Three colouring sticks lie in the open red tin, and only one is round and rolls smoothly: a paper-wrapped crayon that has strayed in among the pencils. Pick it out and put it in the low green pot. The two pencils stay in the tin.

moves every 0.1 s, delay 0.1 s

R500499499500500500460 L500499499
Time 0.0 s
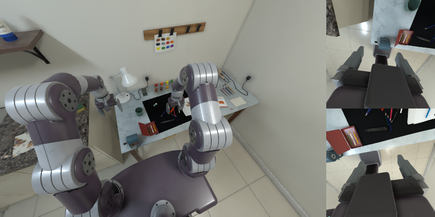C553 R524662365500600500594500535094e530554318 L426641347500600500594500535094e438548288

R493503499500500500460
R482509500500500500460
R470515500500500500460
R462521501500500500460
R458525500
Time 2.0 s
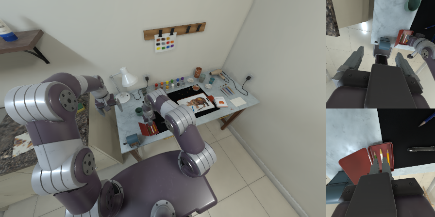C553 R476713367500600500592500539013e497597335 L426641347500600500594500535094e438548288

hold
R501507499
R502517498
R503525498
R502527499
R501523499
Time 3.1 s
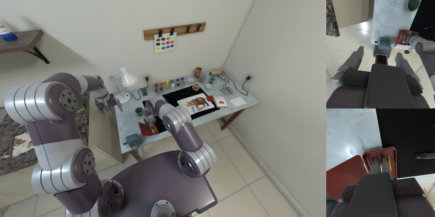C553 R476727367500600500592500539013e496610336 L426641347500600500594500535094e438548288

hold
hold
R501498499
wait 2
R501499499500501501497
R501499499500501501497
R500499499500500500500
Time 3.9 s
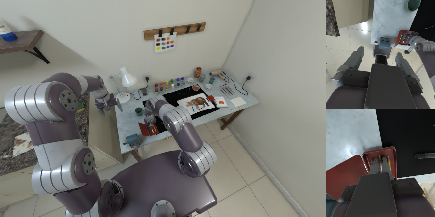C553 R477727367500600500592500538013e496609337 L426641347500600500594500535094e438548288

R500499499500499500497
hold
hold
hold
hold
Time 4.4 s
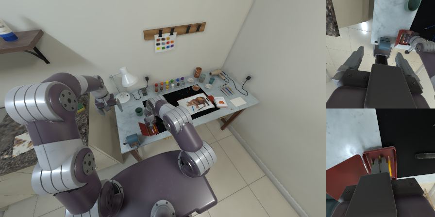C553 R477727367499600500592501538007e496609337 L426641347500600500594500535094e438548288

R499489501
R496479505502500501500
R490469512506499503500
R484465518510497506500
R481466522513496508500
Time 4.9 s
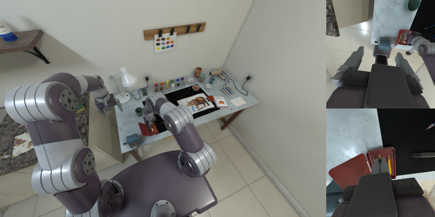C553 R474719370497600504592501539007e496603336 L426641347500600500594500535094e438548288

R482472522514496509500
R482476521515496509500
R483478520515496509500
R483480520515496509500
R483482520515496509500
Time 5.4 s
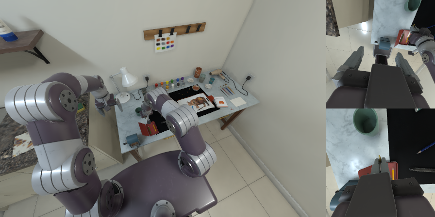C553 R465705381481594528588504546007e497593332 L426641347500600500594500535094e438548288

R482484520515496508500
R481484521515496508500
R481486521516497509500e497505502 Le499501501
R481488522516497509500
R478490525516497508500
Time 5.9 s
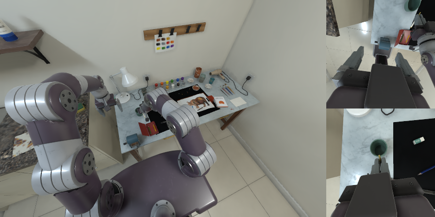C553 R455697393465579550584503554007e497593332 L426641347500600500594500535094e438548288

R476492528515497508500
R479497526511498506500
R484500522507499503500
R491501512
R497500503501500501500
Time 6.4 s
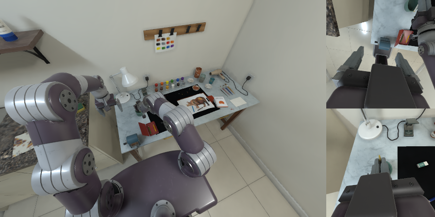C553 R444694407455562564582500557007e495603334 L426641347500600500594500535094e438548288

hold
hold
R501509500
R500519501
R500526500
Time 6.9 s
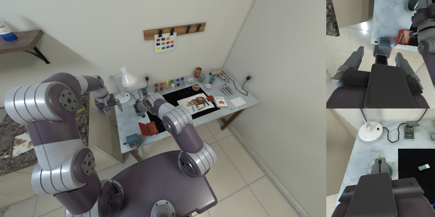C553 R443696408455562564582500557007e494606335 L426641347500600500594500535094e438548288

R500528499
R501525499
R501520499
R501514498
R501509498
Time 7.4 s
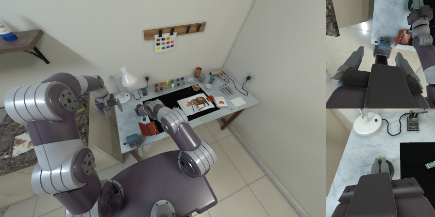C553 R443709408455562564582500557007e494619335 L426641347500600500594500535094e438548288

hold
hold
hold
hold
R500499499500500500509
hold
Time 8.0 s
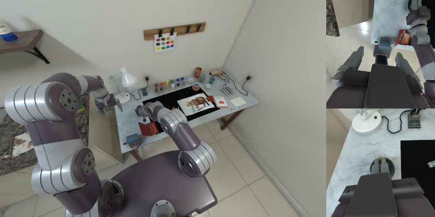C553 R443712408455561564582500557007e494621335 L426641347500600500594500535094e438548288

hold
hold
R503495497
R506489493
R509478488
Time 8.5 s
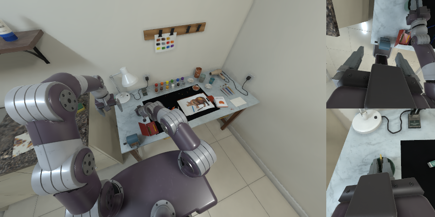C553 R443711407455562564582500557016e494620335 L426641347500600500594500535094e438548288

R512467483
R513459481
R513455481
R511459484
R509466488
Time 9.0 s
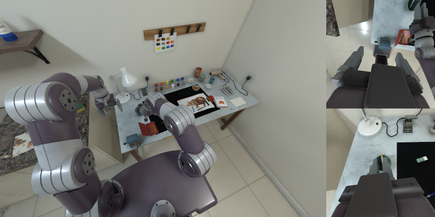C553 R449694399454561565582500557016e496599332 L426641347500600500594500535094e438548288

R506478492
hold
R501497499
hold
hold
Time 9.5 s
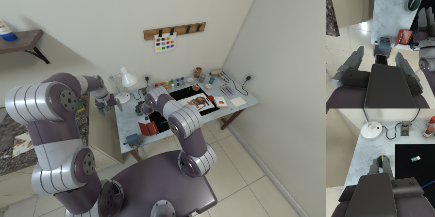C553 R452685396455561564582500557016e498589329 L426641347500600500594500535094e438548289

hold
hold
hold
hold
hold
